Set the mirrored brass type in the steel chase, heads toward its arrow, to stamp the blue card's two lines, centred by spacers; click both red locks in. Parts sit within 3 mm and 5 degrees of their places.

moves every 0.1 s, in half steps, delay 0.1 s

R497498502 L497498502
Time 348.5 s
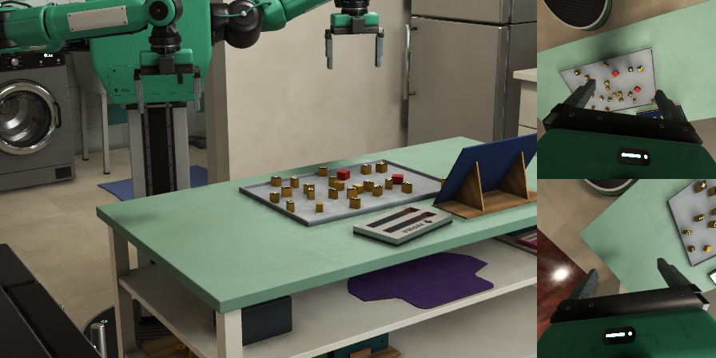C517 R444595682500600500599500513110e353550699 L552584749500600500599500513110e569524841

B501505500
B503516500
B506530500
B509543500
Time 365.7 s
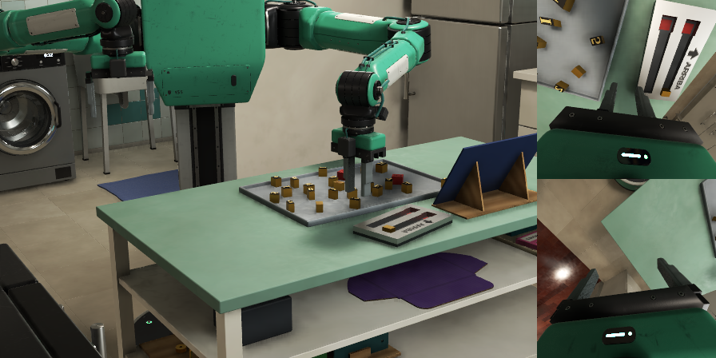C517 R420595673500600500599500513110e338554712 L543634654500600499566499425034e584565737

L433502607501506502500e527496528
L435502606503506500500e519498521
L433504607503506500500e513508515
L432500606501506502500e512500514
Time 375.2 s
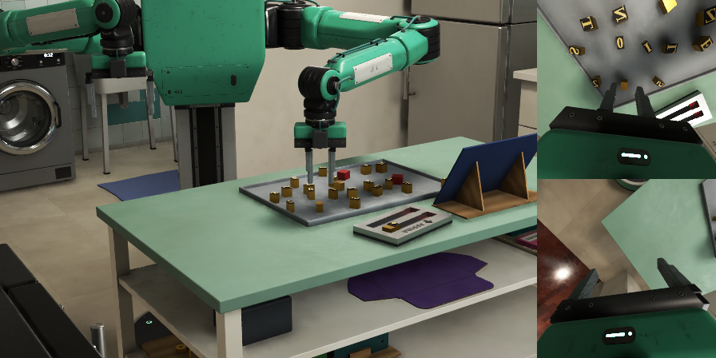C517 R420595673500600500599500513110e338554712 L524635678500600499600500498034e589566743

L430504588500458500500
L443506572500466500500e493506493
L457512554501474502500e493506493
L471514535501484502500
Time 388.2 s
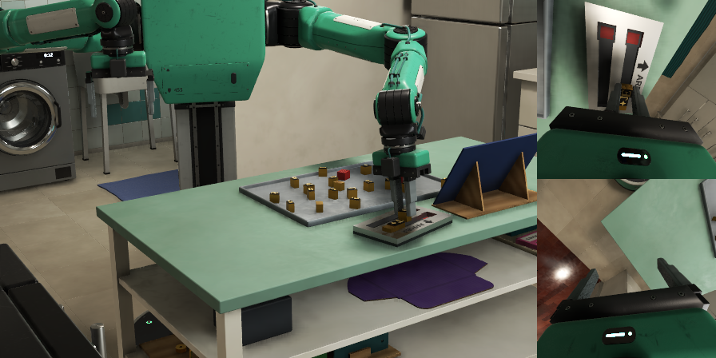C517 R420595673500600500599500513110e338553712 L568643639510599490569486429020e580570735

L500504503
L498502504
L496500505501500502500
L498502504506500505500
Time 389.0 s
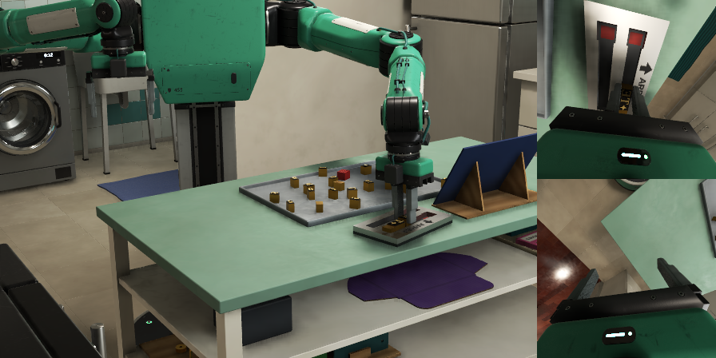C517 R421595673500600500599500513110e338553712 L568646639503600497570496429020e576573732

L496500498
L496498501
L496498501
hold
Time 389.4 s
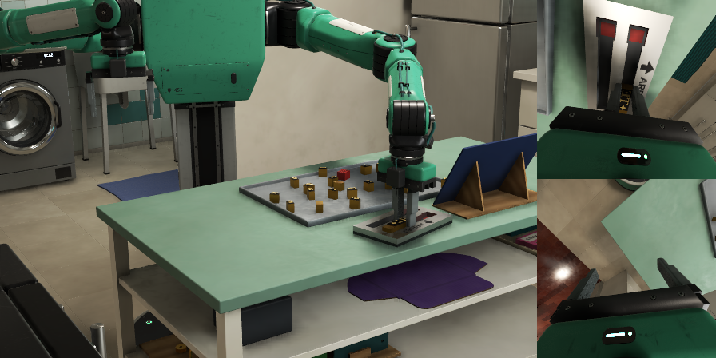C517 R421595673500600500599500513110e338553712 L567647638500600500570500429020e573574730

L497498500500500500500
hold
hold
L496500501498500501514
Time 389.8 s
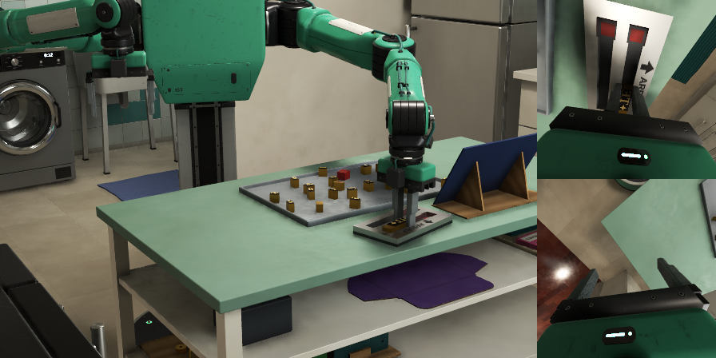C517 R421595673500600500599500513110e338553712 L567647638500600501570500429020e572574729

hold
hold
hold
L500498503
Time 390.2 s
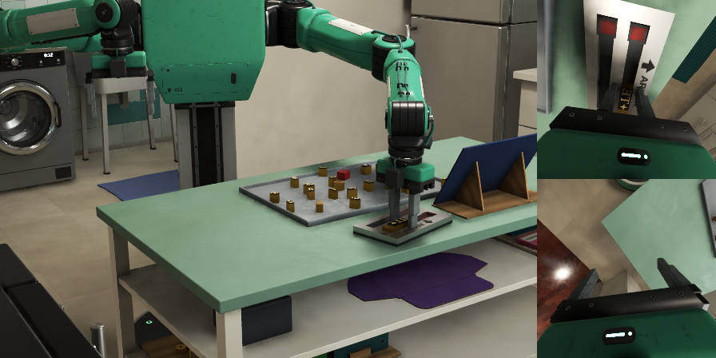C517 R420595673500600500599500513110e338553712 L567647637500600500570500429034e572574729

hold
L500494503
L498472504
L491448511500496500500e509470503
L461442535499488498500
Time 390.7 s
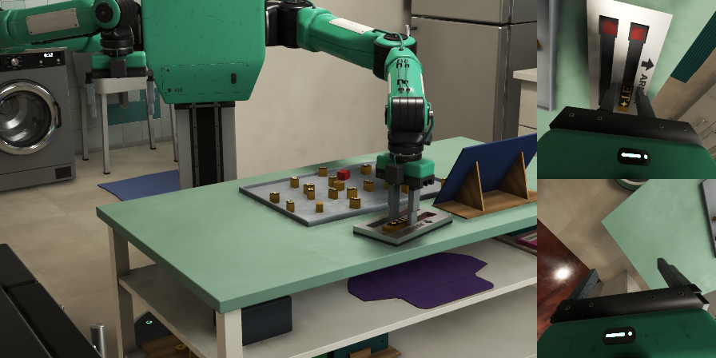C517 R421595673500600500599500513110e338553712 L566644638500600500571500429034e573573730

L428450557500478500500
L409470573502472499500
L400488577502470499500
L396498578500468500500e517496515
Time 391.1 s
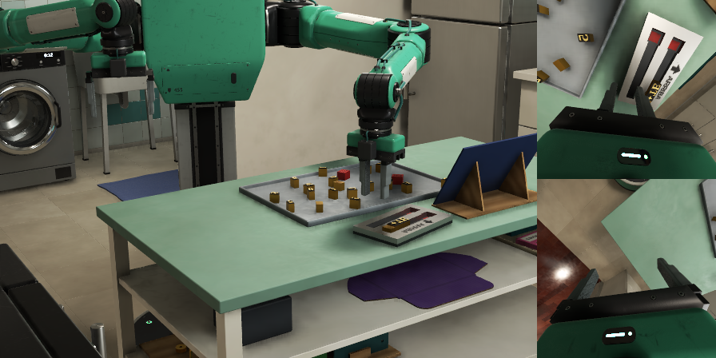C517 R421595673500600500599500513110e338553712 L550635650501600500582499442034e582567736

L397500579501468502500e508496509
L398500578501468502500e501502502
L397500579501468502500e494504495
L397506579501468502500e486512488
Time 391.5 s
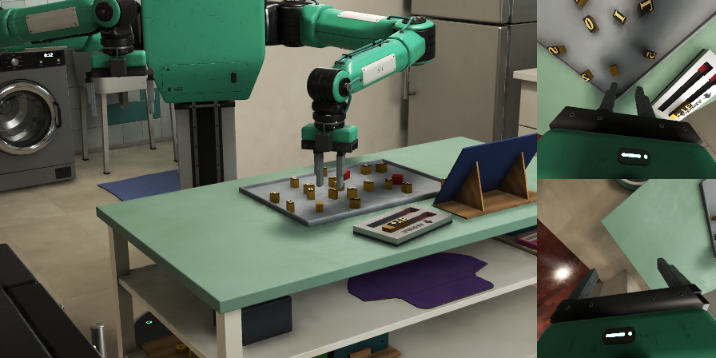C517 R421595673500600500599500513110e338552712 L528635667501600499593499464034e586566739

L401502574501470502500e480508482
L412504566501474502500e480508482
L425504557500478500500
L443510544500482500500
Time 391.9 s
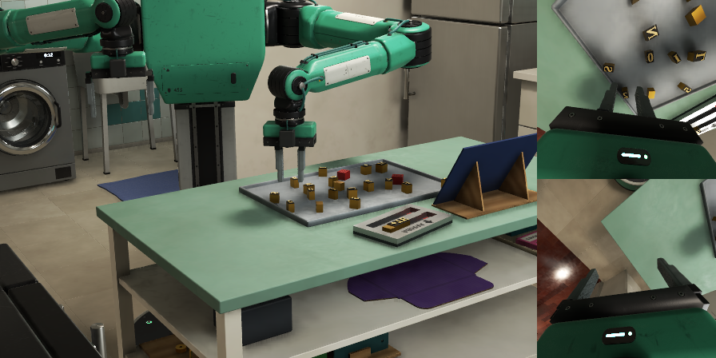C517 R420595673500600500599500513110e338553712 L508636682500600499599500484034e583567737

L463514531501488502500
L481510515501494502500
hold
hold
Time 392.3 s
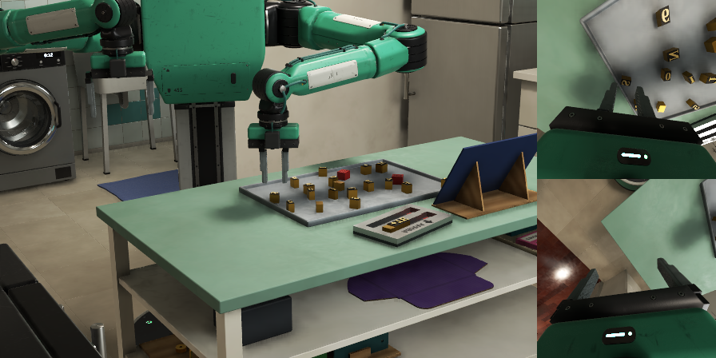C517 R420595673500600500599500513110e338553712 L501638687500600500600500492034e580569735

hold
L499512506500504500500
L499526508500506500500
L499532508500506500500
L501530504
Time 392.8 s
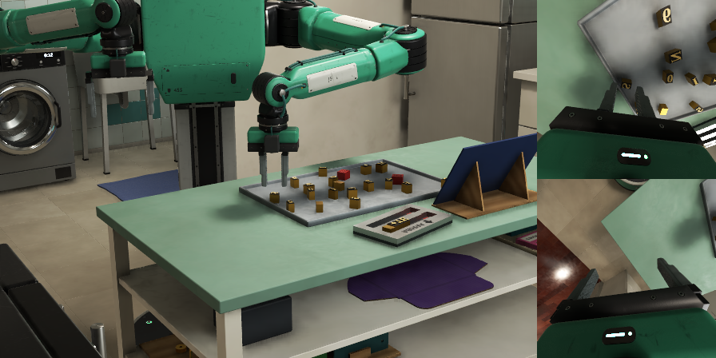C517 R420595673500600500599500513110e338553712 L501641688500600500599500490034e580571735

L500524503
L500516503
hold
hold
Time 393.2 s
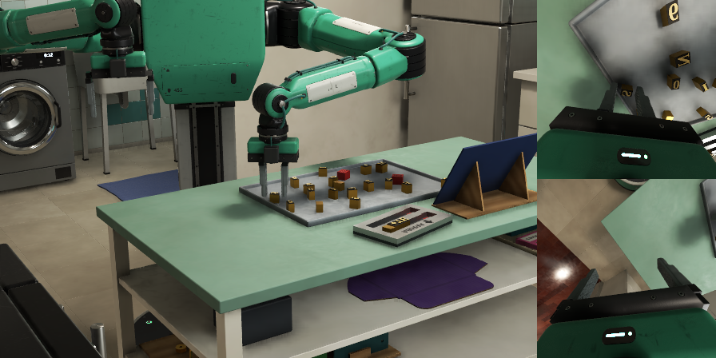C517 R420595673500600500599500513110e338553712 L501647689500600500599500488034e580574735

hold
L501500502500500500466
hold
hold
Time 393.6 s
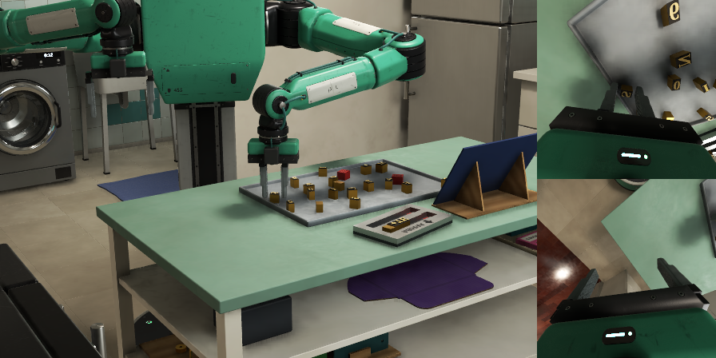C517 R420595673500600500599500513110e338553712 L501647689500600500599500488033e580574735

hold
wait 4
L501484502
L503462500500502500500e500478497
L521448488499506498500
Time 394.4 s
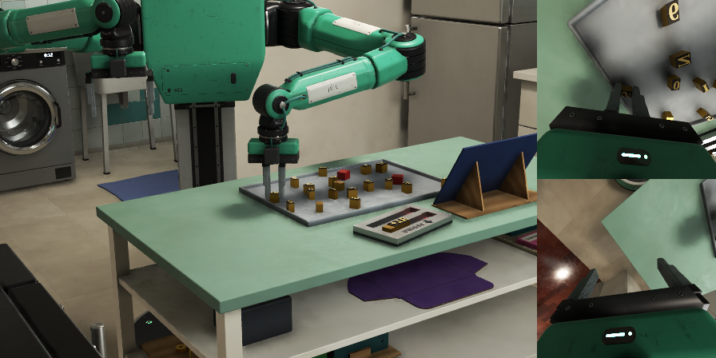C517 R420595673500600500599500513110e338553712 L501646689500600500599500488020e580574735

L553448468500514497500
L579460450499522496500
L593476440499526496500
L600490438498526494500e519484516
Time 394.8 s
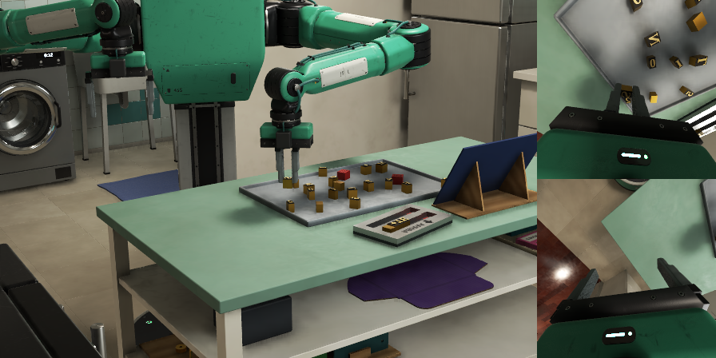C517 R420595673500600500599500513110e338553712 L511636682502600500598498478020e584567737

L600496437498526494500
L599496436497528495500
L601496435495528493500
L601498435495528493500
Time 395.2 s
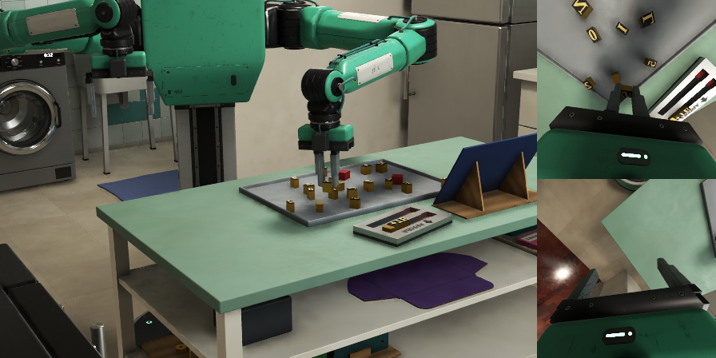C517 R420595673500600500599500513110e338554712 L533635667505600498591495458020e587565741

L598498434497528495500e492496491
L595500436495526496500
L588502441494524495500
L579508450494522495500
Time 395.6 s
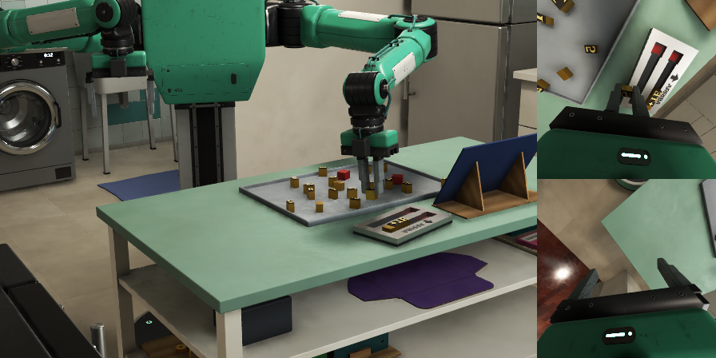C517 R421595673500600500599500513110e338553712 L555635652508600494580490441020e587565740

L564512458495520496500
L543520470498514497500
L520526484499506498500
L505522494
